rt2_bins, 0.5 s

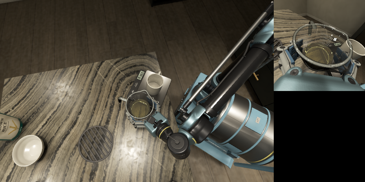R 563 448 130, 87 -26 -42, -29 -96 0, 111. Camera 453 599 811, 22 -29 -93, -83 -55 -2

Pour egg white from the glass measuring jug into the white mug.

0 106 131 128 128 128 132 39
